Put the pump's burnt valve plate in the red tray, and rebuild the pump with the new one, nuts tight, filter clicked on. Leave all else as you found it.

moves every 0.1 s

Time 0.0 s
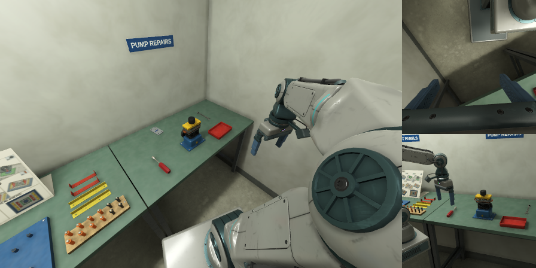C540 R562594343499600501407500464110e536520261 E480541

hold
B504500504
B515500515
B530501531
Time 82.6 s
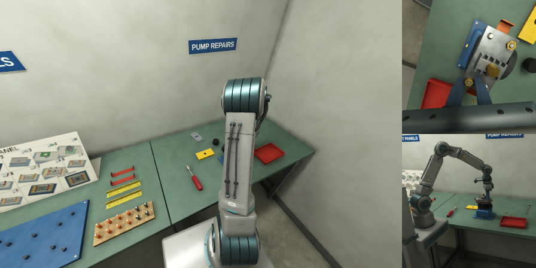C540 R563637397500600500426500567021e525535331 E480541

R500500500501563499500
R500500499501563500500
R500500500500563500500
R500500500500563500500
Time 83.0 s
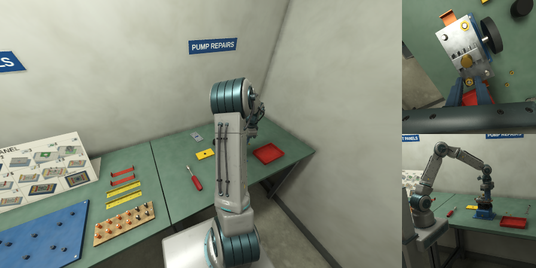C540 R563637397500600500504500600021e518537334 E480541

R500500500500563499500
R500500500501563499500
R500500500501563499500
R500500500501563500500
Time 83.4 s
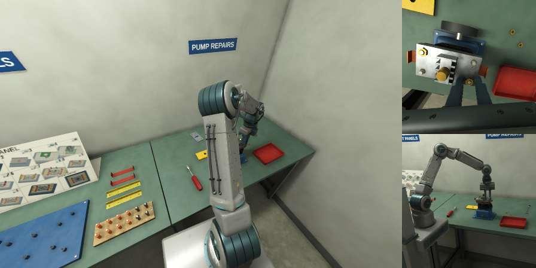C540 R562637397500600500579500561021e511541337 E480541

R501500500500562500500
R501500499500561500500
R500500500500557499500e479516511
R499499500500537499500
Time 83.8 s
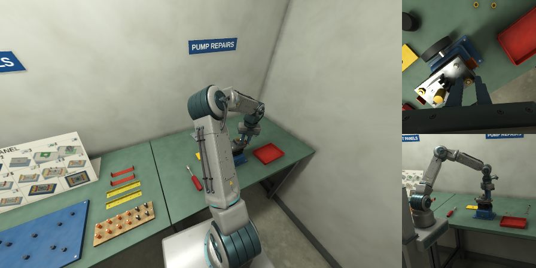C540 R563637397500600500598500481021e503546341 E480541

R500500500500515500500
hold
R501500500500500500500
hold
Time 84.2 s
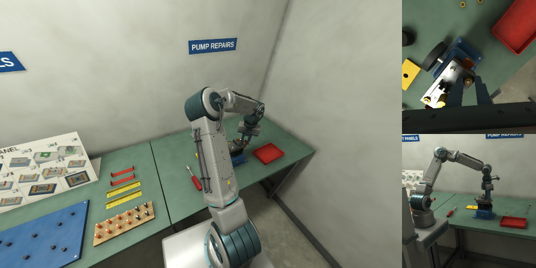C540 R563637397500600500595500468021e502547342 E480541

hold
R500500499500500500479
hold
hold
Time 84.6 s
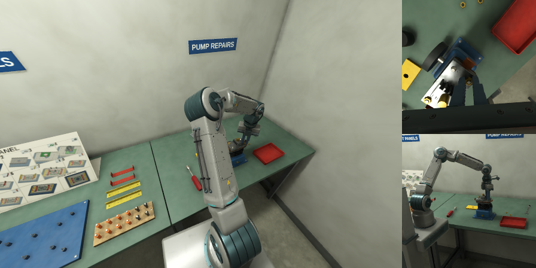C540 R563637397500600500595500468012e502547342 E480541

hold
R500500500500486500500
R500500500500463500500
R500500500500445500500
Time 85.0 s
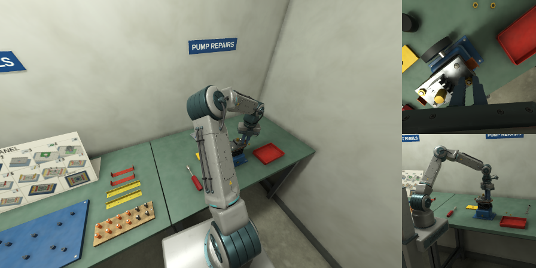C540 R563637397500600500600500499012e504546341 E480541

R500500500499438501500
R500500500499437501500
R500500500499437501500
R500501500500437501500
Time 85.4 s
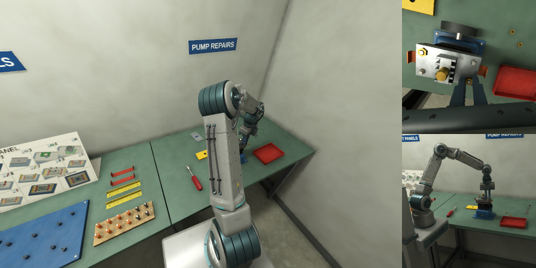C540 R563637397501600500564500576012e512540337 E480541

R500501499500438501500
R500501499499438501500
R500501499499437501500e515494494
R500501500499437501500
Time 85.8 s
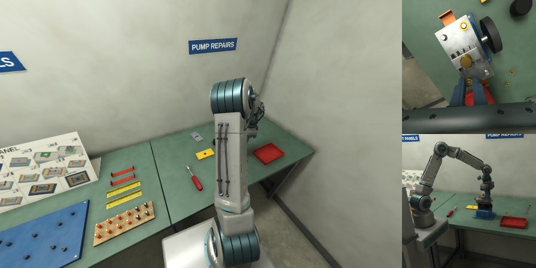C540 R563637397500600501483499599012e519537333 E480541

R500501500499437501500
R499501500499437501500
R499501499499437500500
R499501499499437500500
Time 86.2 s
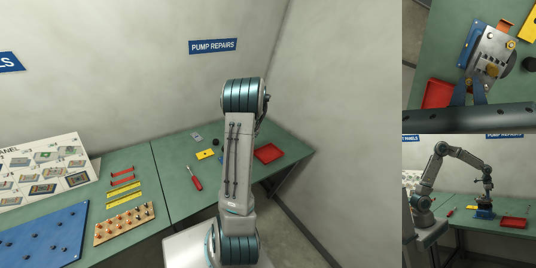C540 R563637397501600501413500550012e526535330 E480541

R499501499499437501500
R500501499499437501500
R500501499499438501500
R500501499499438501500
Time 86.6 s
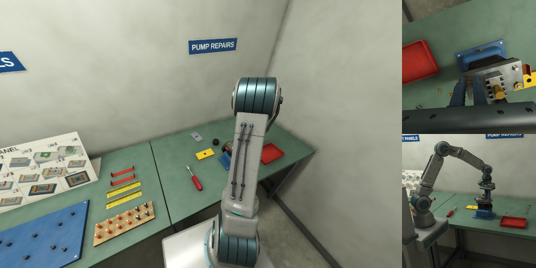C540 R563636397500600500406500466012e532533328 E480541

R499501499499437500500
R499501499499437500500
R499501499499437501500
R499501499499438501500
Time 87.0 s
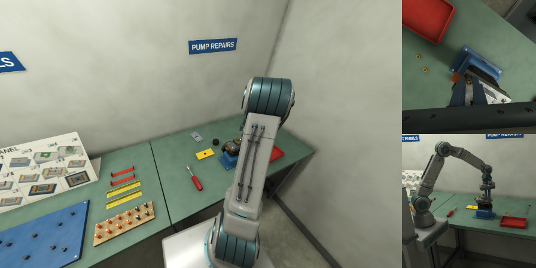C540 R563636397501600500467500406012e537533326 E480541

R499501499499439501500
R499501500500452501500
R499501500500475501500
R499501500500493500510
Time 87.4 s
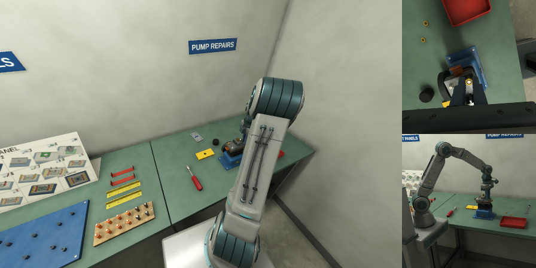C540 R563636397500600500520500402012e541533324 E480541

R499501500500499500509
hold
hold
R501500500500514500500
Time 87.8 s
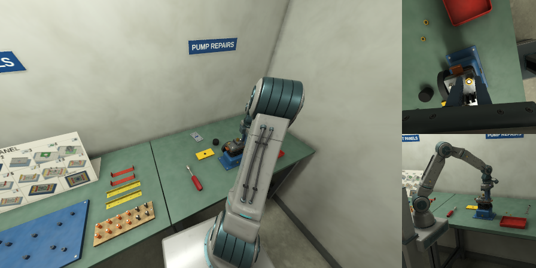C540 R563637397500600500520500402021e542533324 E480541

R500500500500537500500
R500500500500555500500
R500500500500562500500
R500500500500563500500
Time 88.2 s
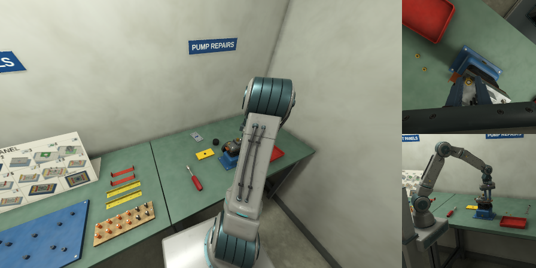C540 R563637397500600500448500415021e538533326 E480541

R500500500500563500500e483502506
R500500500500563499500
R500499500500563499500
R500499500500563500500
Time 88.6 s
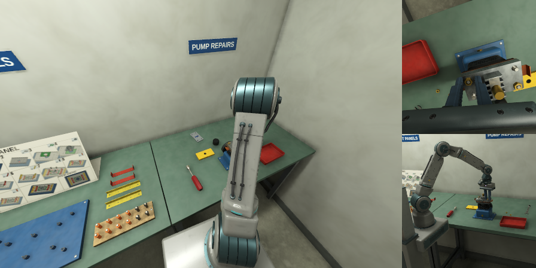C540 R563636397500600500401500486021e531534328 E480541

R500500500500563500500
R500501500500563499500
R500500500500563499500
R500500499501563499500
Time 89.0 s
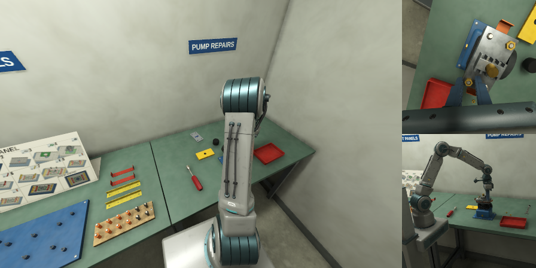C540 R563636397500600500426500567021e526535330 E480541

R501500500501562500500
R500500500500562500500
R500500500500563500500
R500500500500563499500
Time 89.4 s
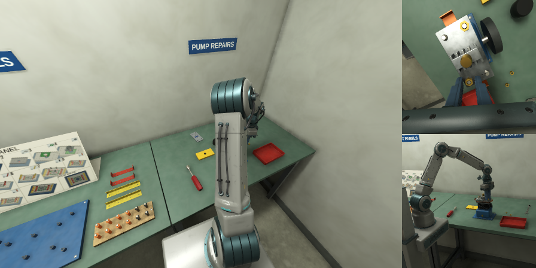C540 R563636397500600500504500600021e519537333 E480541

R500500499500563499500
R500500500501563499500
R500500500501563499500
R500500500500563499500
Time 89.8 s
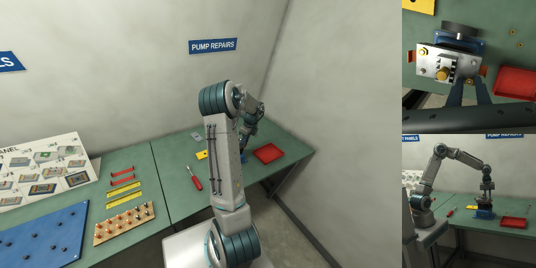C540 R563636397500600500579500561021e512540336 E480541

R500500500500563500500e478514513
R500500500501562500500
R500499500501561499500
R500500500500547499500
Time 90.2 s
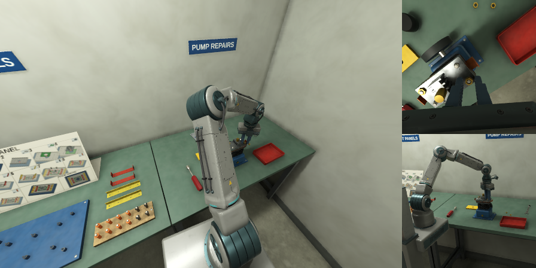C540 R563637397500600500598500480021e504546341 E480541

R500500500500525500500
hold
hold
hold
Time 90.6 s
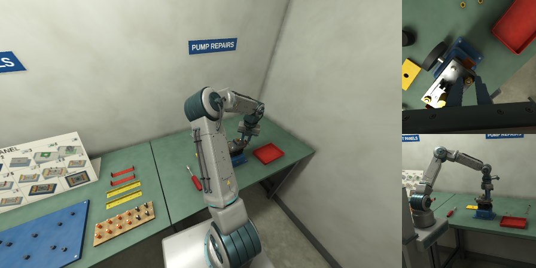C540 R563637397500600500595500468021e502547342 E480541

R500500500500500500479
hold
hold
hold
R500500500500496500500
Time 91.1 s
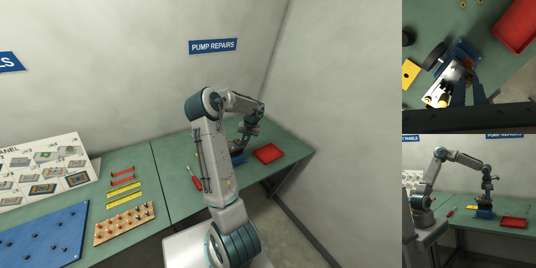C540 R563637397500600500595500468012e502547342 E480541

R500500500500475500500
R500500500499453500500
R500500500499440500500
R500500500499437501500
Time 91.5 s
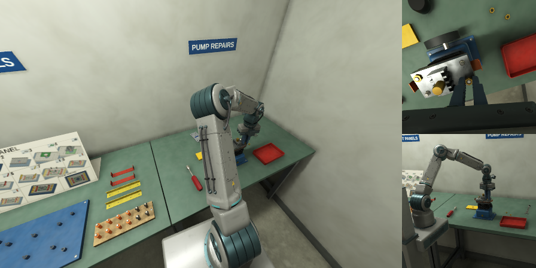C540 R563637397501600500595499531012e507543339 E480541

R500500500500437501500
R500500500500437501500
R500500500499437501500
R500500500499437501500
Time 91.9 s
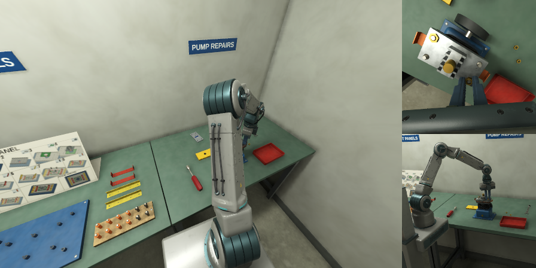C540 R563636397501600500536500593012e515538335 E480541

R499501500499437501500
R499501500499438501500
R499501500499438501500e514496494
R499501499499437501500
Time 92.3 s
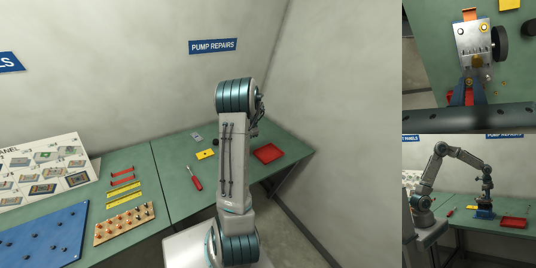C540 R563636397500600500452500588012e522536332 E480541

R499501499499437501500
R499501499499437501500
R499501499499437501500
R499501499499437501500
